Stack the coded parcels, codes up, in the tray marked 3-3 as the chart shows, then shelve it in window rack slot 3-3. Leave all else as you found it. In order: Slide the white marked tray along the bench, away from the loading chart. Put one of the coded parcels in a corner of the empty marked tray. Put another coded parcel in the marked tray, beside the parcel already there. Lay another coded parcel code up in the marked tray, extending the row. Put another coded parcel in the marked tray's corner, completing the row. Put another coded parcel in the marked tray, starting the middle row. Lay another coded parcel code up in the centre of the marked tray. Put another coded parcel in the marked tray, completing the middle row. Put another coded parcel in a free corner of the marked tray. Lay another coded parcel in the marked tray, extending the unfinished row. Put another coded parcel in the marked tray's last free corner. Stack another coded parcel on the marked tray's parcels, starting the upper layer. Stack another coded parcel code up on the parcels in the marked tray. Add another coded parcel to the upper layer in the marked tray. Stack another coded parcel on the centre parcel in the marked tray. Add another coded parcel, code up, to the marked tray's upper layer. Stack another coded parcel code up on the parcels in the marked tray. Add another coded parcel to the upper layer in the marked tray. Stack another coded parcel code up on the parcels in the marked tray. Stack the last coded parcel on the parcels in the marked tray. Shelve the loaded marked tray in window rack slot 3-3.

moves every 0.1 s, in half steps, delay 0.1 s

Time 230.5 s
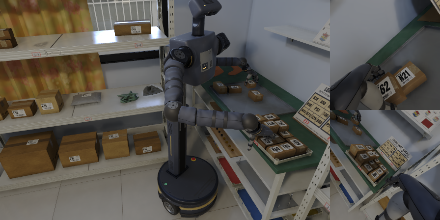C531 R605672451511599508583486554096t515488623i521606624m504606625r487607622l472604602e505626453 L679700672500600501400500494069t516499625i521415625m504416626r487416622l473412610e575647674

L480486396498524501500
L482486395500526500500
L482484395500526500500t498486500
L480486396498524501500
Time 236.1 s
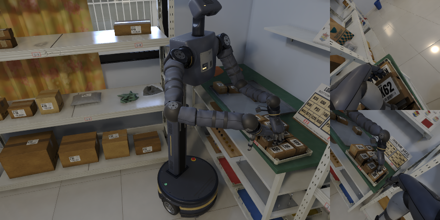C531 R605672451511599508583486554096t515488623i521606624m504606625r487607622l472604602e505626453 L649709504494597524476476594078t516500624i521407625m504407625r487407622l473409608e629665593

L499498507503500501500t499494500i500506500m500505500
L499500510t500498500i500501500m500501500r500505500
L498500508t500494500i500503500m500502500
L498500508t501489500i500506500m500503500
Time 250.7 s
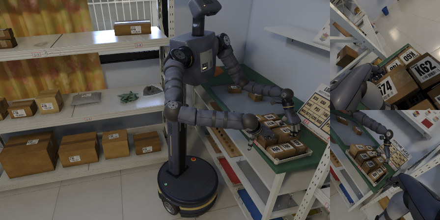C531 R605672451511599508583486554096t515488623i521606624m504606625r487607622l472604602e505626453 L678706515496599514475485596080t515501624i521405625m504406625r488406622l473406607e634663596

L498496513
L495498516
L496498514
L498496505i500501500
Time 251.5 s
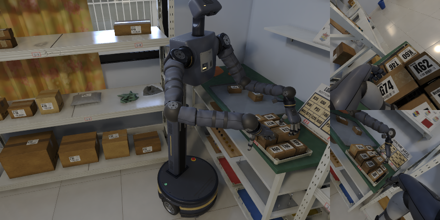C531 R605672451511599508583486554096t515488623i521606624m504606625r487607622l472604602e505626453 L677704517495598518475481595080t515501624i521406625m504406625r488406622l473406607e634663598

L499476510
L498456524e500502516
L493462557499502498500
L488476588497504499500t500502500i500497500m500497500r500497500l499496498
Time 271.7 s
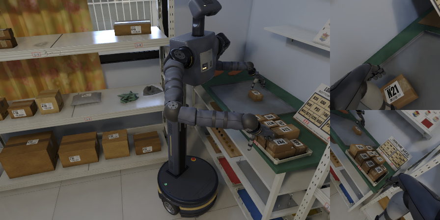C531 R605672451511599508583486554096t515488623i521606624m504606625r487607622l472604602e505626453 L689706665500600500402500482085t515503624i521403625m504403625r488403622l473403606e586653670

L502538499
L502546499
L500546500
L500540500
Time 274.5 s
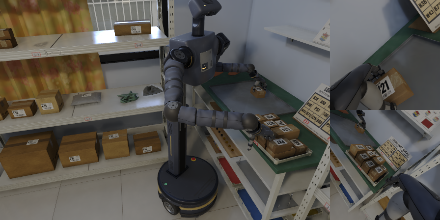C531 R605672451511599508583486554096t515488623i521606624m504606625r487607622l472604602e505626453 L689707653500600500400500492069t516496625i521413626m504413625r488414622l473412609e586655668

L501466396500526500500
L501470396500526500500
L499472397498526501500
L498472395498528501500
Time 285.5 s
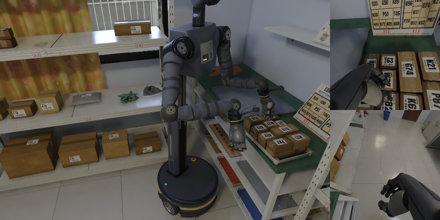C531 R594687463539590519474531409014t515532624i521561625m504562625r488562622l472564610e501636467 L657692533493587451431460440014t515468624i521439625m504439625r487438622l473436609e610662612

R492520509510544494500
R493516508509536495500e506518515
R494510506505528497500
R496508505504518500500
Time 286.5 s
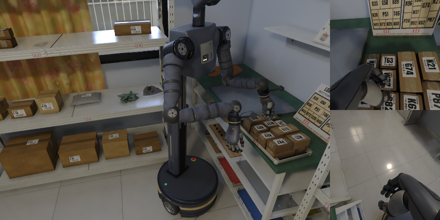C531 R592692465548587510443540428014t515532624i521561625m504562625r488562622l472564610e503643473 L657692533492587451431460440014t515468624i521439625m504439625r487438622l473436609e611662612

B500500487
B500500477
L497500499 B500500468
R497500499 B500500460
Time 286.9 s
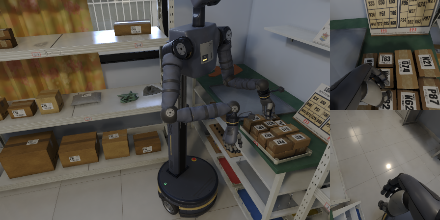C531 R586692462549587508440540430014t515532624i521561625m504562625r488562622l472564610e497643476 L654692527490587451428460444014t515468624i521439625m504439625r487438622l473436609e612662608

R497500499 B500500452
L499498498 B500500445
B500500439
R497500499 L499500498 B500500434
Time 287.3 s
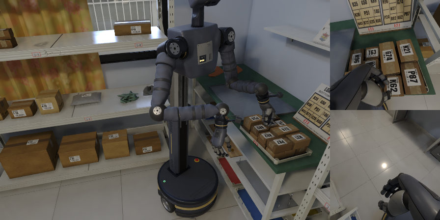C531 R567692456549587500430540441014t515532624i521561625m504562625r488562622l472564610e479643484 L644692510482587453420460455014t515468624i521439625m504439625r487438622l473436609e615662594

B500500429
B500500425
B500500422
B500500421
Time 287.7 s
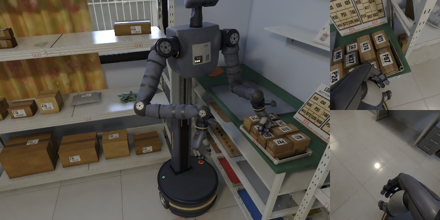C531 R537692452548587489419540458014t515532624i521561625m504562625r488562622l472564610e458643500 L625692487473587459412460474014t515468624i521439625m504439625r487438622l473436609e616662576

B500500421
B500500421
B500500422
B500500425
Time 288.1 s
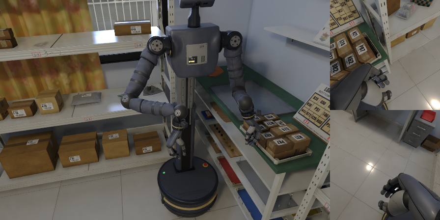C531 R506692456544587478411540479014t515532624i521561625m504562625r488562622l472564610e440643522 L599692469463587467408460497014t515468624i521439625m504439625r487438622l473436609e612662557

B501500429
B501500434
B500500440
B500500446
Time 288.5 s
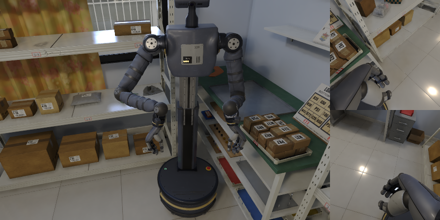C531 R479692466538587469408540498014t515532624i521561625m504562625r488562622l472564610e430643543 L573692458457587475410460516014t515468624i521439625m504439625r487438622l473436609e605662542

B500500453
R503498501 B500500461
L503500501 B500500470
B500500479
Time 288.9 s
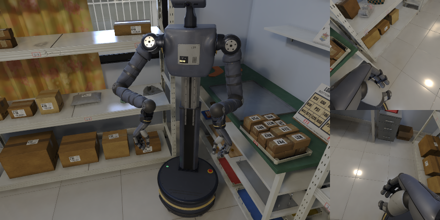C531 R464692475534587464409540511014t515532624i521561625m504562625r488562622l472564610e426643556 L556692454454587481413460528014t515468624i521439625m504439625r487438622l473436609e600662534

B500500487
R503500498 L503500501 B501500495
B508500500
B518500501
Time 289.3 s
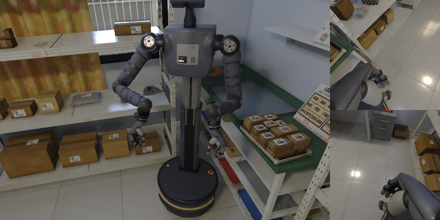C531 R461692477532587463409540514014t515532624i521561625m504562625r488562622l472564610e425643559 L552692454453587483414460531014t515468624i521439625m504439625r487438622l473436609e599662532

B529500500
B539500500
B549500500
B556500500
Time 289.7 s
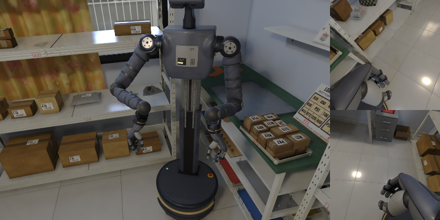C531 R458691466532587462409540514014t515532624i521561625m504562625r488562622l472564610e423643547 L549691443453587482414460531014t515468624i521439625m504439625r487438622l473436609e596662521

B560500499
B563500499
B564500500
B563500500
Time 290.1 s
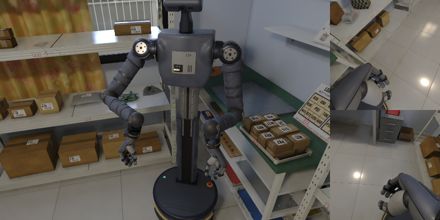C531 R451692436532587463409540514014t515532624i521561625m504562625r488562622l472564610e414643514 L542692413453587483414460531014t515468624i521439625m504439625r487438622l473436609e588662488

B560500500
B555500500
B548500500
B540500500
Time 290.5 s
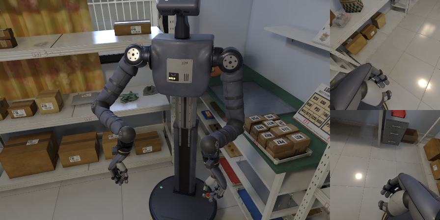C531 R444692410532587463409540514014t515532624i521561625m504562625r488562622l472564610e408643490 L535692387454587483414460531014t515468624i521439625m504439625r487438622l473436609e581662464

B530500500
B519500500
B508500500
B501500503
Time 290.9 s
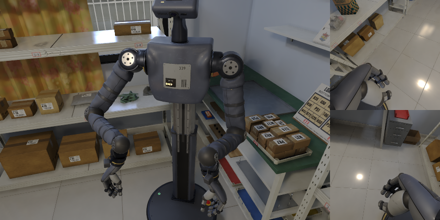C531 R441692399532587463409540514014t515532624i521561625m504562625r488562622l472564610e406643481 L532692376454587483414460531014t515468624i521439625m504439625r487438622l473436609e579662455

B500500507
B501500513
B502500519
B502500524
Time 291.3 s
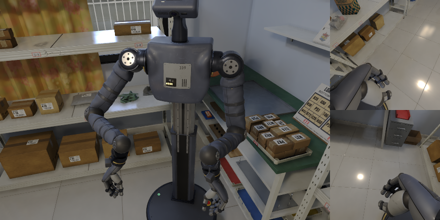C531 R443691399533587463409540512014t515532624i521561625m504562625r488562622l472564610e406643479 L535691378454587482413460530014t515468624i521439625m504439625r487438622l473436609e580662456

B503500528
L504498502 B503500533
R503498501 B504500538
B504500543
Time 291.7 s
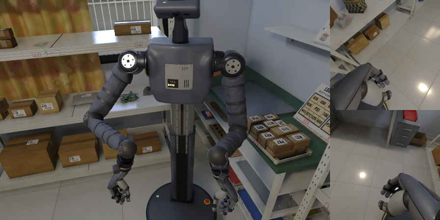C531 R454692390537587467408540503014t515532624i521561625m504562625r488562622l472564610e410643465 L548692378456587477411460521014t515468624i521439625m504439625r487438622l473436609e585662463

B504500547
B505500551
B506500555
B506500559
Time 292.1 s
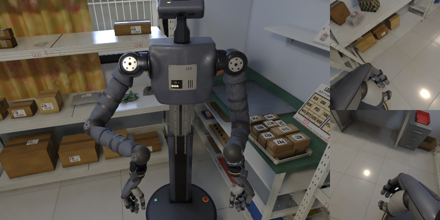C531 R472692379541587473409540489014t515532624i521561625m504562625r488562622l472564610e417643446 L566692382460587471409460507014t515468624i521439625m504439625r487438622l473436609e591662472

B506501563
B506501567
L503500501 B506501569
B507501572
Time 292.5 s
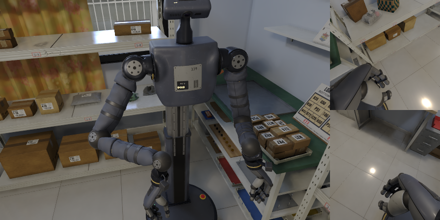C531 R498692370546587482413540471014t515532624i521561625m504562625r488562622l472564610e431643424 L589692391466587464409460489014t515468624i521439625m504439625r487438622l473436609e596662485

R501500502 B507501574
B507501577
B508501579
B508501581
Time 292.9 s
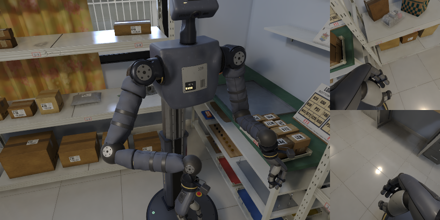C531 R525692366548587491420540454014t515532624i521561625m504562625r488562622l472564610e446643408 L611692406474587458413460470014t515468624i521439625m504439625r487438622l473436609e598662496

B508501581
B508501582
B508501583
B508501584
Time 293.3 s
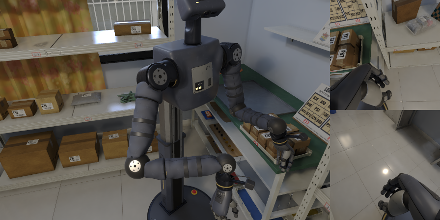C531 R560692369549587504435540436014t515532624i521561625m504562625r488562622l472564610e473643389 L632692429486587452424460450014t515468624i521439625m504439625r487438622l473436609e597662513

B508501584
B508501584
B507501583
B507501582
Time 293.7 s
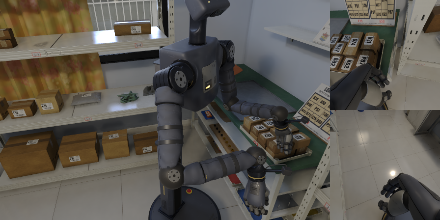C531 R593692381546587516454540421014t515532624i521561625m504562625r488562622l472564610e504643378 L648692458499587450439460431014t515468624i521439625m504439625r487438622l473436609e592662530

L498500501 B508501580
B508501579
B507501577
B507501574
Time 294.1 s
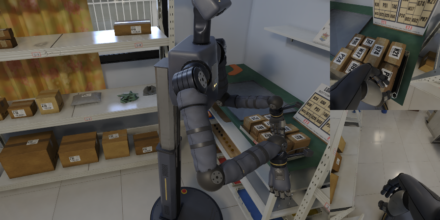C531 R624692403540587529478540411014t515532624i521561625m504562625r488562622l472564610e544643376 L655692492513587452461460417014t515468624i521439625m504439625r487438622l473436609e580662548

B507501572
B506501569
B506501566
B506501563
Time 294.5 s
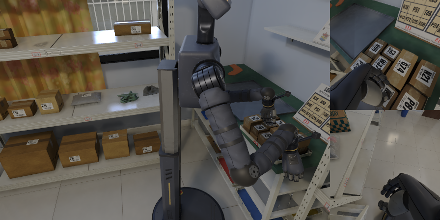C531 R642692424534587536495540408014t515532624i521561625m504562625r488562622l472564610e564643380 L655692517522587455478460411014t515468624i521439625m504439625r487438622l473436609e572662555

B505501559
B505501555
B505501551
L499500498 B504501547
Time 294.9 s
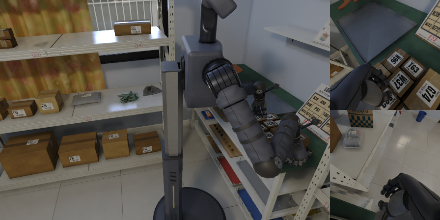C531 R655692448526587542514540409014t515532624i521561625m504562625r488562622l472564610e591643391 L649692542531587461497460408014t515468624i521439625m504439625r487438622l473436609e559662563

B503501542
B503501538
R499498498 B503501533
B503501528
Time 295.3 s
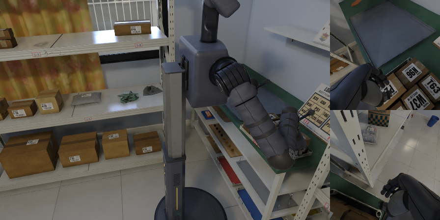C531 R661692464520587545526540412014t515532624i521561625m504562625r488562622l472564610e603643398 L643692557535587465508460409014t515468624i521439625m504439625r487438622l473436609e551662566

L502500499 B502501523
B501501518
R498500497 L501498497 B501501513
R498500497 B501501508
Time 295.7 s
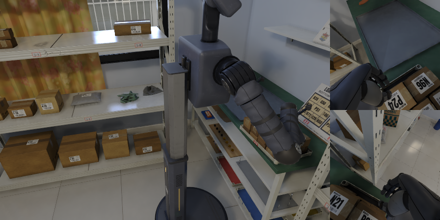C531 R663692473517587546531540414014t515532624i521561625m504562625r488562622l472564610e609643403 L640692564537587467514460409014t515468624i521439625m504439625r487438622l473436609e548662566

hold
hold
hold
B500500500
Le503492526
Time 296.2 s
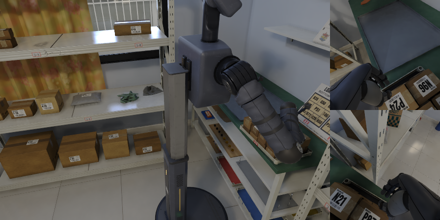C531 R664692474517587546532540414014t515532624i521561625m504562625r488562622l472564610e610643403 L639692564538587468515460410014t515468624i521439625m504439625r487438622l473436609e548662567

L500500500e508480562
L501500502e513470580
Le517464582
Le519460579
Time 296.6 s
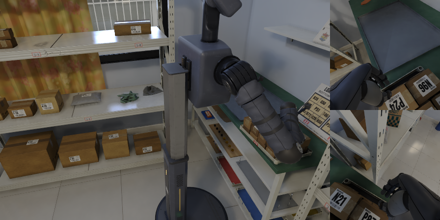C531 R664692474517587546532540414014t515532624i521561625m504562625r488562622l472564610e610643403 L639692564538587468515460409014t515468624i521439625m504439625r487438622l473436609e550656582

Le523456572
Le526452566
Le527450560
Le529448555
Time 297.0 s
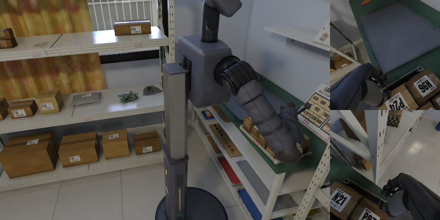C531 R664692474517587546532540414014t515532624i521561625m504562625r488562622l472564610e610643403 L639692564538587468515460409014t515468624i521439625m504439625r487438622l473436609e554649593

Le530446549
Le532444544
Le533444539
Le535444533
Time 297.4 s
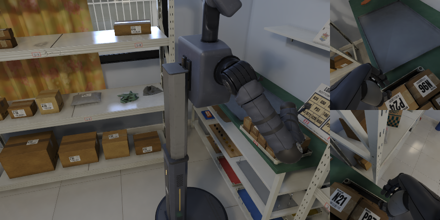C531 R664692474517587546532540414014t515532624i521561625m504562625r488562622l472564610e610643403 L639692564538587468515460410014t515468624i521439625m504439625r487438622l473436609e561637604

Le535442529
Le536442523
Le527458515
hold
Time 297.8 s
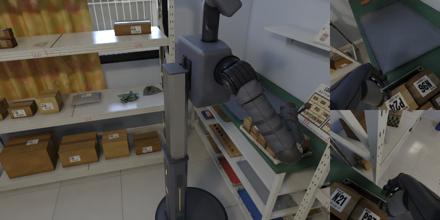C531 R664692474517587546532540414014t515532624i521561625m504562625r488562622l472564610e610643403 L639692565538587468515460410014t515468624i521439625m504439625r487438622l473436609e570623611

hold
hold
Re507492496
Re524474489
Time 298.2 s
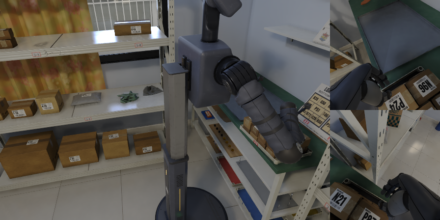C531 R664692474517587546532540414014t515532624i521561625m504562625r488562622l472564610e610642403 L639692564538587468515460410014t515468624i521439625m504439625r487438622l473436609e570622611

Re537460484 L500500500
Re539456484
Re537456488
Re536456491
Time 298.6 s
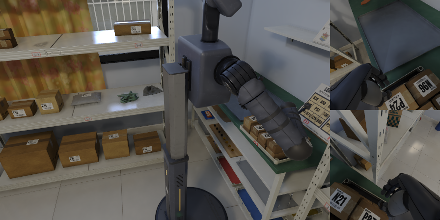C531 R664692474517587546532540414014t515532624i521561625m504562625r488562622l472564610e618633400 L639692564538587468515460410014t515468624i521439625m504439625r487438622l473436609e570622611

Re536456495
Re533456497
Re528460500
hold
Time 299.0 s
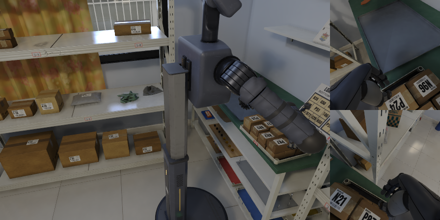C531 R664692474517587546532540414014t515532624i521561625m504562625r488562622l472564610e624626399 L639692564538587468515460410014t515468624i521439625m504439625r487438622l473436609e570622611

hold
hold
hold
R516510500 L513508511
R534520504 L529520523
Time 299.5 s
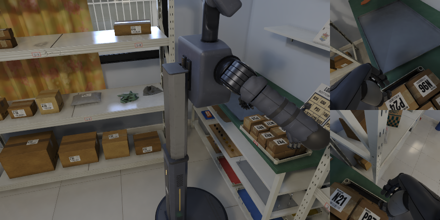C531 R664692474517587546532540414014t515532624i521561625m504562625r488562622l472564610e626624399 L639692565538587468515460410014t515468624i521439625m504439625r487438622l473436609e570622611

R552532507 L547532533
R565542509e515508535 L557542539
R556550510e514510536 L548550532
R537554509 L534554520
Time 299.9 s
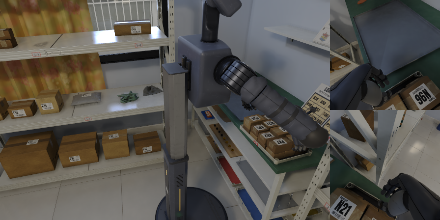C531 R676700475517587546532540414014t515532624i521561625m504562625r488562622l472564610e629626406 L650700572538587468515460410014t515468624i521439625m504439625r487438622l473436609e574625608

R517558509 L519558505e516520475
R501558511 L508560493e515522473
R495558512 L503560489e511526471
R497556511 L501558490e508526470
